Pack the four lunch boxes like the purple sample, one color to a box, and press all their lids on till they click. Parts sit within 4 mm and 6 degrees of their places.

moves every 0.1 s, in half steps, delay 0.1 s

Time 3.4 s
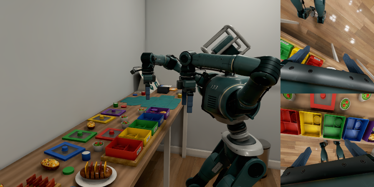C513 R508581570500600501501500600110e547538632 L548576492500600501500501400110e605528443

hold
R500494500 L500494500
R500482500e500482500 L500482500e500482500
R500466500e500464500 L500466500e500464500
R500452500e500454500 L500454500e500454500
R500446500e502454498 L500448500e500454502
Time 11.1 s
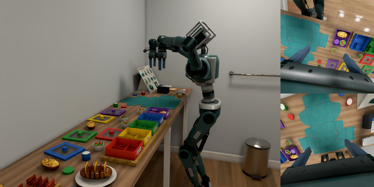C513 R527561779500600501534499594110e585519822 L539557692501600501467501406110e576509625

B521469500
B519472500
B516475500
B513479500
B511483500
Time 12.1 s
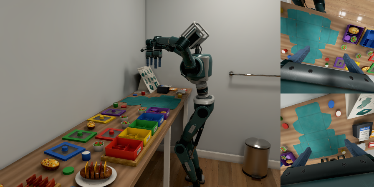C513 R521562802500600501534500594110e579519848 L534557716501600500467501406110e570509650

hold
hold
hold
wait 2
L500500498500498500500
L496500493502494500500
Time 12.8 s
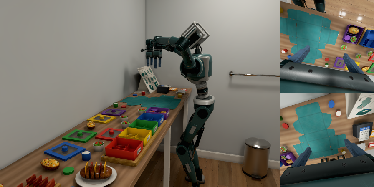C513 R521562802500600501534499594110e579519847 L534557715501600501467501406110e570509650

L494500483504488501500
L493502475506484501500
L492504469508480500500e517524474
L491504467510476500500e521528471
L490508463510472498500e518540468
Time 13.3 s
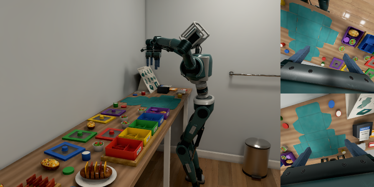C513 R521561802500600501534500594110e579518848 L532557710500600506480506402110e573514645

L490514461512468498500e516550466
L490518463515468495500e513558465
L491524467517468492500e507568466
L491530473516470491500e500574471
L491536484516472489500e492576479
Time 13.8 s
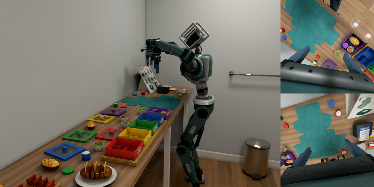C513 R521561802500600501534500594110e579518848 L530562700501598520510520403110e576529636

L489540494516474487500
L489542508515476485500e474582493
L490542520513480485500e464578501
L491542535509486486500e456578513
L491538547507490484500e442570524
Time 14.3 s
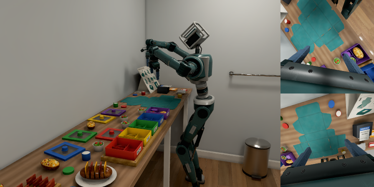C513 R521562802500600501534499594110e579519848 L527573702508594534534530411110e571550633

L492532559503494485500e435558534
L491524567498498490500e428546545
L496520572494500491500e427532552
L499514574491502494500e430518555
L500508571487502498500e432504559
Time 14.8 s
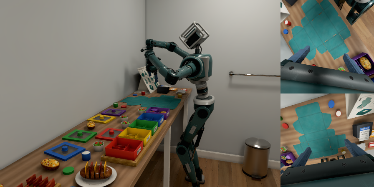C513 R521562802500600501534499594110e579519847 L525581719518593534540524412110e553565643

L504504569486504503500e437494562
L504500562483504506500e441484563
L505498556481502508500e449474559
L504496552482502510500e456468556
L505494544482502512500e464466552
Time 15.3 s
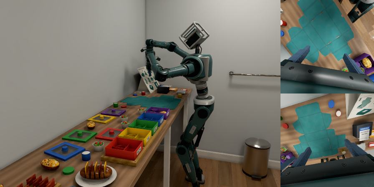C513 R521562802500600501534499594110e579519847 L526581737514597517537511408110e536562660

L505494536484500511500e471468547
L504496530486500511500e476474542
Re500498498 L500494522488500511500e482472534
L501494516490500510500e489474525
L500496512493500507500e492480522
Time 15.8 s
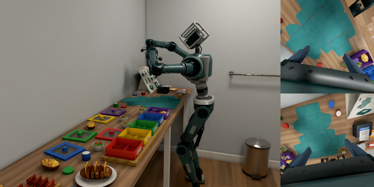C513 R521562802500600501534499594110e579518847 L527580745504600503535502406110e529554673

L502498508495500505500
L501500504
hold
hold
R486504513500502502460 L497508513500492500460e499488504
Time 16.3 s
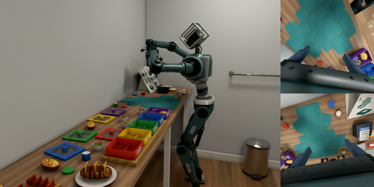C513 R521562802500600501534499594110e579518847 L527579746500600500535500406110e527551676

R471512526501506504460 L493520528500482500460e497480513
R450538545504514507460 L490546543500468500460e494482520
R434564556504518511462 L488574551502456500460e489502529
R430588559505520513500 L486594554502446500463
R436602558507522515500 L488600551502444500500
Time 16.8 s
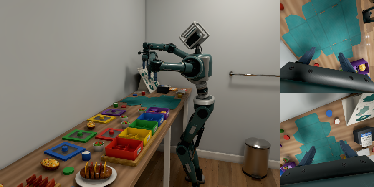C513 R509571812494600503544500590075e577523848 L525592756500600500560500420072e526549681

R441610553507522515500 L491590545500452502500
R446612548507522513500 L493572538500460502500
R450616545509522513500 L495546527502472500500
R453620542511522514500 L495526517502484500500
R457620539511522514500 L498512509
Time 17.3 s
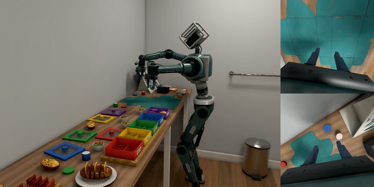C513 R495602826484598513562500579060e572537850 L523611766500600500585500447049e523558690

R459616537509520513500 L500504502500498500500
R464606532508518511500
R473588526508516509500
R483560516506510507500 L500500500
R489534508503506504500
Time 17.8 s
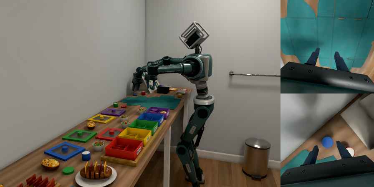C513 R486628835479595524574500568060e566554843 L523612767500600500586500449049e523559691

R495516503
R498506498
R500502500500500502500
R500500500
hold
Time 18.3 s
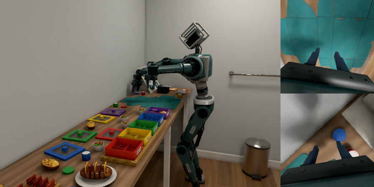C513 R485633836477594526575500566060e565558841 L523612767500600500586500449049e523559691

hold
hold
R509492494500510500500
R520482490500522500500
R534460497500536498500
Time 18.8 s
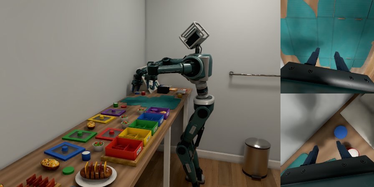C513 R486631835478594527579500562060e565557841 L523612767500600500586500449049e523559691

R539446510500550498500
R525460532500552500500
R504484550500546500500
R497502546500532498500
R501510524500518498500
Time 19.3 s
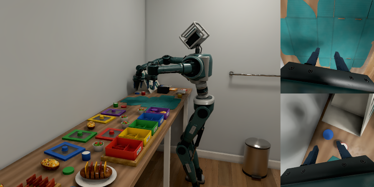C513 R491623842491594533597500525060e566551843 L523612767500600500586500449049e523559691

R502508508502508500500
R500504502
R498502500500500500500
hold
R500500500
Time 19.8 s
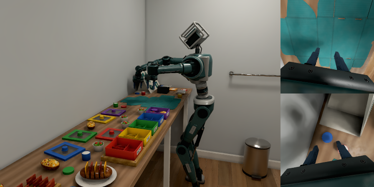C513 R491624844494594534598500519060e566554842 L523612767500600500586500449049e523559691

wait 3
R500502502
R499504504
R499508506
R500508508
R500508508
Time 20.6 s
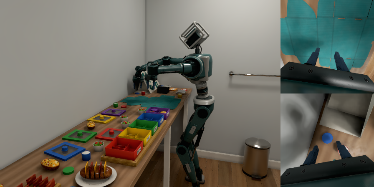C513 R491625845494594534598500519060e566554842 L523612767500600500586500449049e523559691

R498508509
R498510509
R500510508
R499508506
R498508509
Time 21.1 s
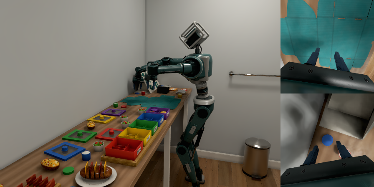C513 R491628847494594533598500519060e566556842 L523612767500600500586500449049e523559691

R499510506
R498510502
R500510502
R500512502
R501512504
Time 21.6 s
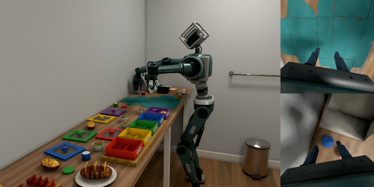C513 R491630848494594534598500519060e565558841 L523612767500600500586500449049e523559691

R498510502
R498510502
R500512502
R500512502
R499510504
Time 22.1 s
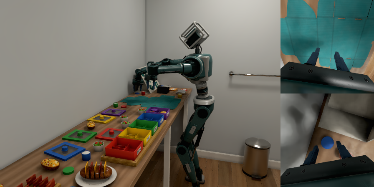C513 R491633849494594534598500519060e565560841 L523612767500600500586500449049e523559691

R498510502
R498512502
R500512502
R500512502
R500512500
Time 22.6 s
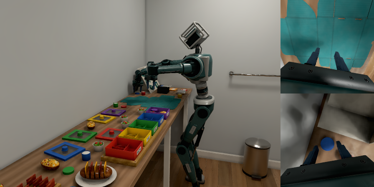C513 R491636850494594534598500519060e565562840 L523612767500600500586500449049e523559691

R500512498
R500510500
R500508500
R500508500
hold
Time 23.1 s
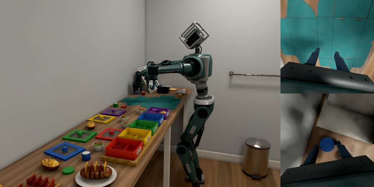C513 R491639850494594534598500519060e565564839 L523612767500600500586500449049e523559691

hold
hold
R500500500500500500478
hold
hold
hold
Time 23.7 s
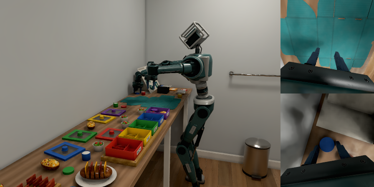C513 R491640850494594534598500519051e565565838 L523612767500600500586500449049e523559691

hold
hold
R500494498
R501480494
R502464489
R505450483
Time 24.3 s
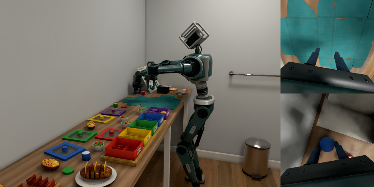C513 R491638849494594534598500519047e565563839 L523612767500600500586500449049e523559691

R512440471498500500500e506446517 Le500500498
R523432461494500499500
R542426457489500496500
R565418460487500497500
R591420473487498497500
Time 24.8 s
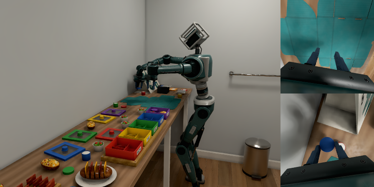C513 R496622841494595530598500520047e568549846 L523612767500600500586500449049e523559691

R609430494485498495500 L500500500
R618446517485500495500
R620464539485500495500
R619478555485498495500 L498500509500496500500
R614486567487498495500e614496579 L497500523502488500500
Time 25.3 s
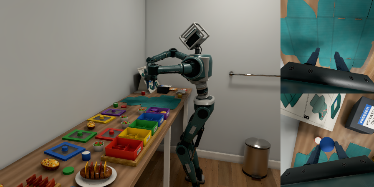C513 R521605840495598519598501521047e589534869 L523612767500600501586500449049e523559691

R605496575487498495500 L492502549507476496500
R600504580487498495500 L484508581511458496500
R588512580487498497500 L478516604515444495500
R570514575489500496500 L475522619518438496500
R551514561491500498500 L472526624518434498500
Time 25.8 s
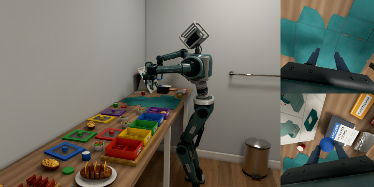C513 R552604860498600505597501523047e621539887 L520613783502600508597500476049e522561703

R531510541 L470530624518432500500
R517508523498500498500 L470534622519432504500
L469536621520434506500
R503500504 L471534610518438509500
L474530593514448509500
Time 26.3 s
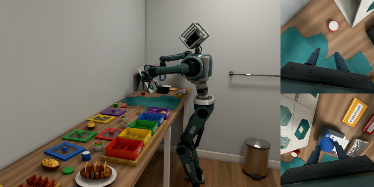C513 R560606870500600500597500523047e632543890 L512622816491597523593500537049e526567729

L481522569510460508500
L487514546507474505500
L491508524505486503500
L496504509503494504500
hold
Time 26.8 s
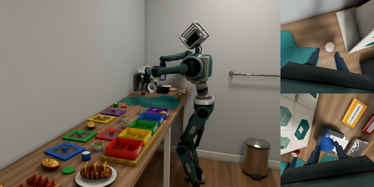C513 R560606870500600500597500523047e632543890 L507627833478594526576500565049e534569745

L500500500
L498500500
hold
hold
L498506511
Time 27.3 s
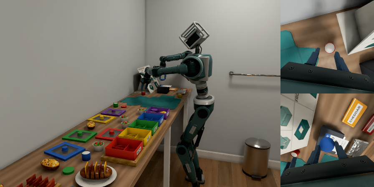C513 R560606870500600500597500523047e632543890 L507627833477594526576500566049e534569745

L498512519
L498520519
L498524513
L499522506
L498520502
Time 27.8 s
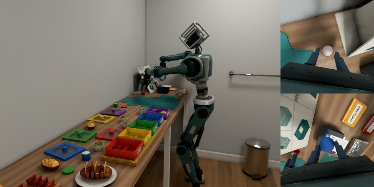C513 R560606870500600500597500523047e632543890 L507631837477594526576500565049e537571750

L500514500
L500510500
hold
hold
hold
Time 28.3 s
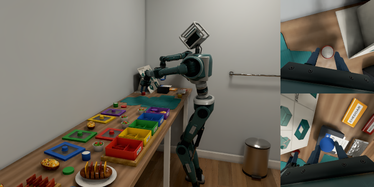C513 R560606870500600500597500523047e632543890 L507635837477594526576500565049e538573751

L500500500500500498497
L500500500500500498496
hold
L500500498500500500497
hold
